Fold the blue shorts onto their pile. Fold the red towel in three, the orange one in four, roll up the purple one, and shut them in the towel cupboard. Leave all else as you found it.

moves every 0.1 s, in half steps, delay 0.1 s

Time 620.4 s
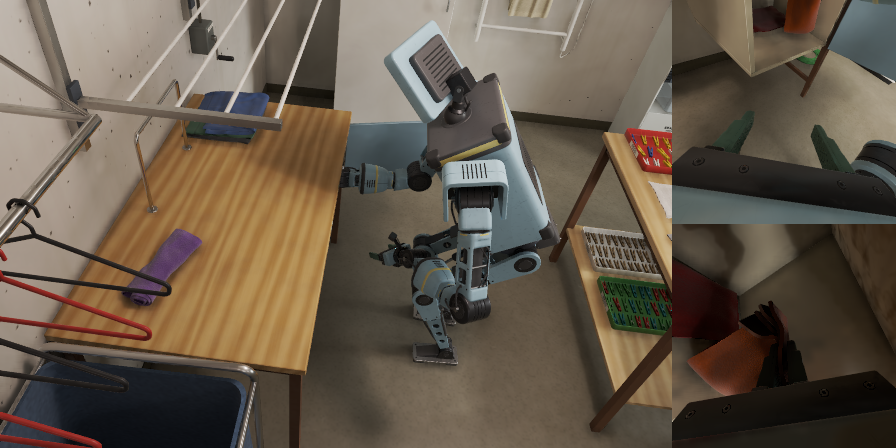C543 R495845709442526577504406534010e603822665 L565867605455556570584499554080e621815499

hold
hold
hold
hold
hold
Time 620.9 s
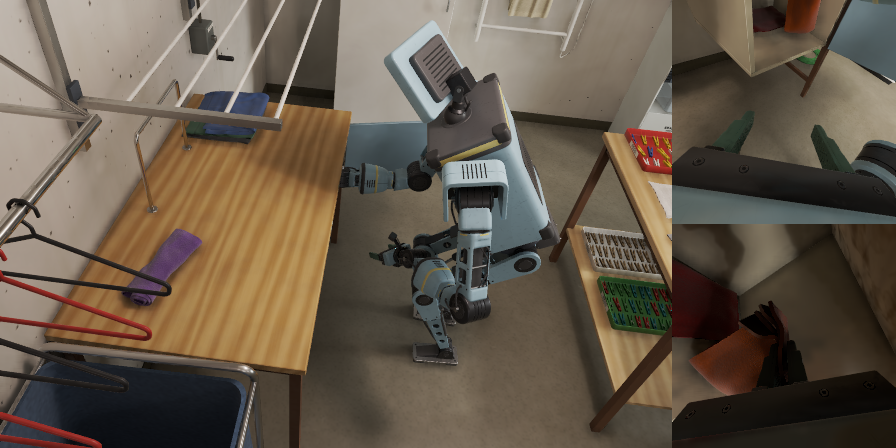C543 R495845709442526577504406534010e603822665 L565867605455556570584499554080e621815499

hold
hold
hold
hold
hold
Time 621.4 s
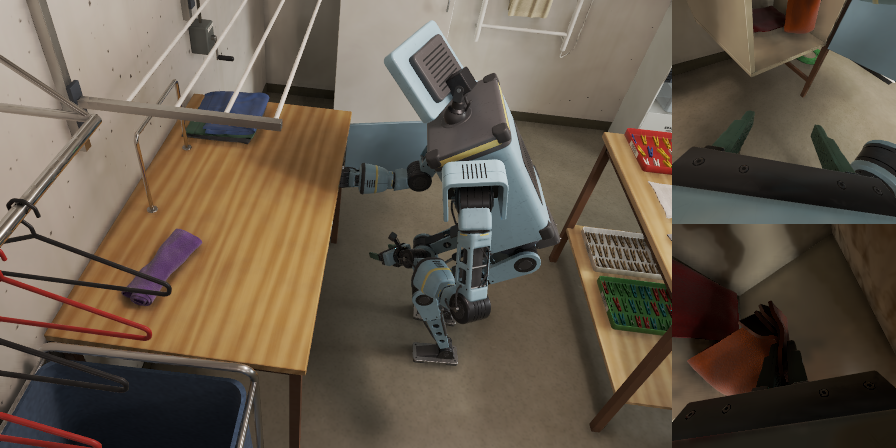C543 R495845709442526577504406534010e603822665 L565867605455556570584499554080e621815499

hold
hold
hold
hold
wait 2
R513528411477494502500
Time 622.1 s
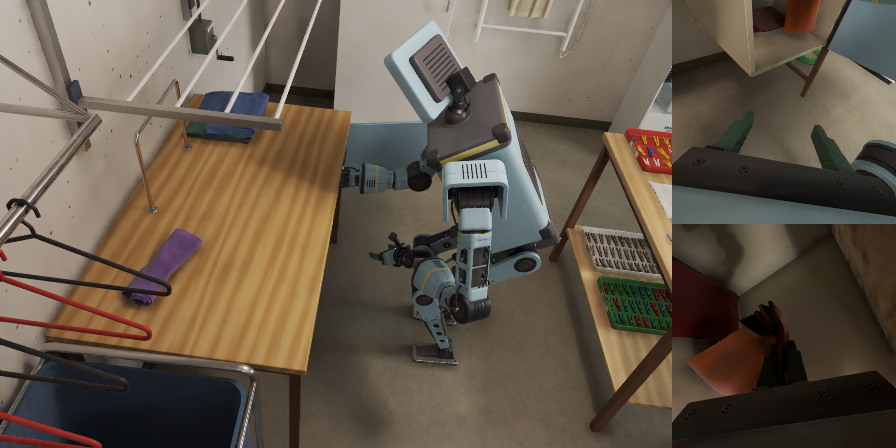C543 R495845709442526577504406534010e603822665 L565867605455556570584499554080e621815499

R525562330451488506500
R524598323426488507500
R514620367412490505500
R506614412420494505500
R501590447441496503500
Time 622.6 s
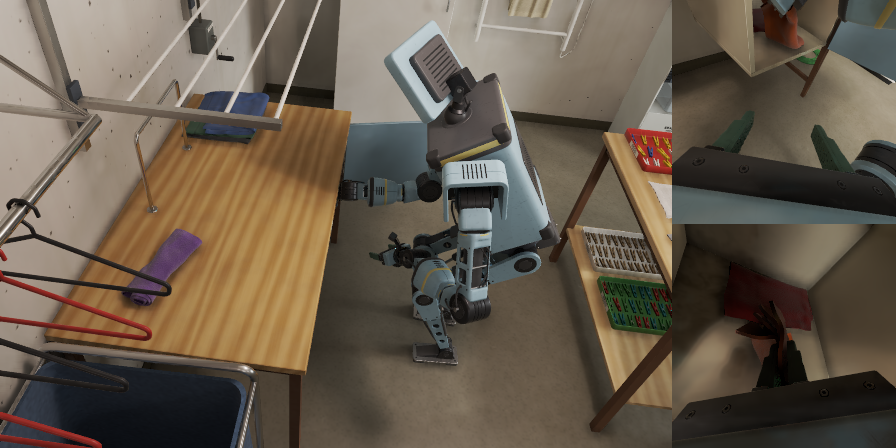C543 R499867675435559548503439579010e610822650 L565867605455556570584499554080e621815499

R498568472460498501500
R498548486474500499500
R500526496487500500500
hold
hold
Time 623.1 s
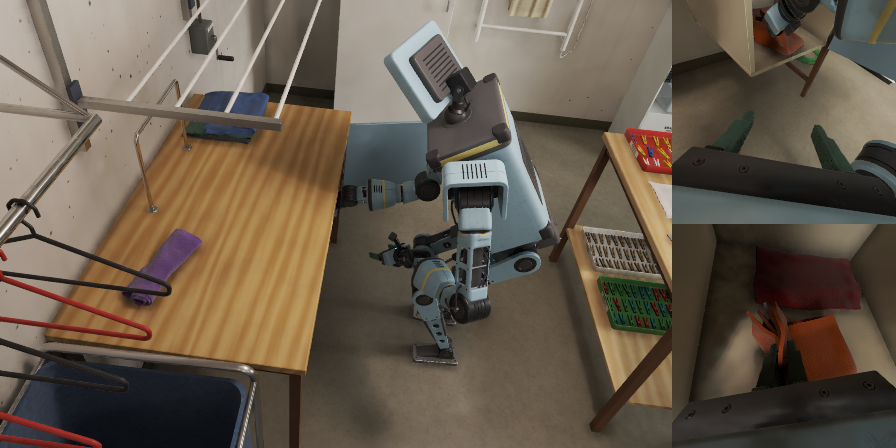C543 R499880669434569530503463593010e609822651 L565867605455556570584499554080e621815499

hold
hold
hold
hold
R500504509501500498500
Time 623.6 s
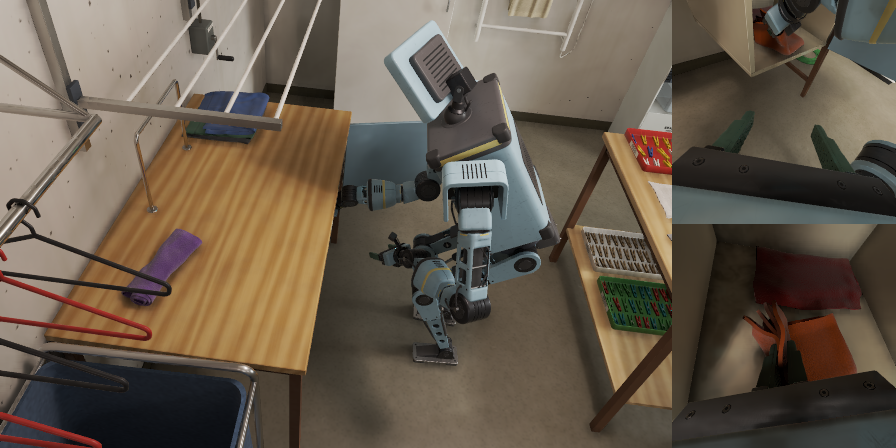C543 R499880669434569530503462593010e609822651 L565867605455556570584500554080e621815499

R500506520503502499500
R500506524503502499500
R501506522503502499500
R501506525504504500500
R501504527505504498500
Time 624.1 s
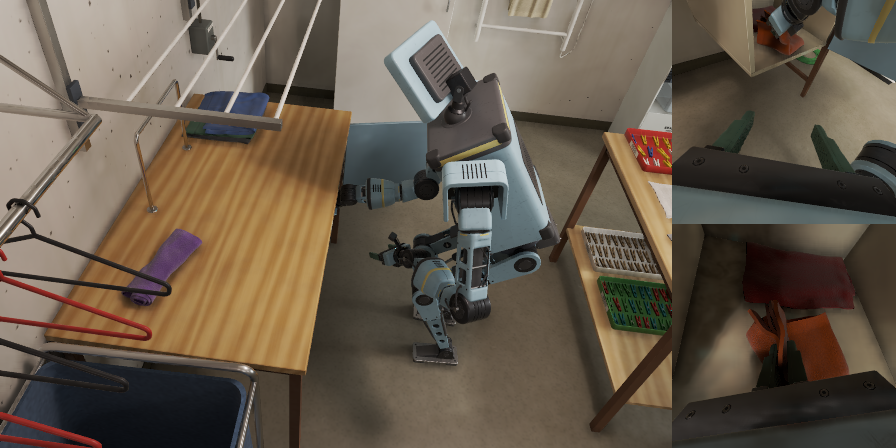C543 R499882674435568533504460591010e609823653 L565867605455556570584500554080e621815499

R501502527505504498500
R502502528504506500500
R503504526504506500500
R503502526504506500500
R502502528504506500500
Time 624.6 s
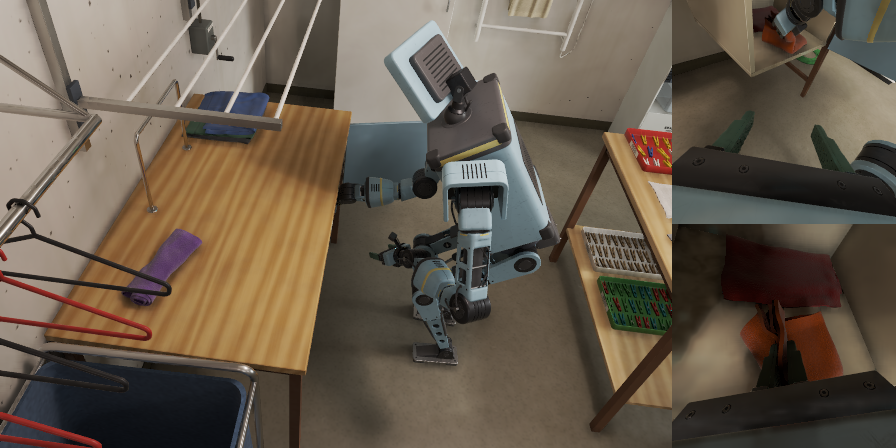C543 R500883681437567539508455589010e607822655 L565867605455556570584500554080e621815499

R501502527504504500500
R499500515
R500500504502502501500
hold
hold
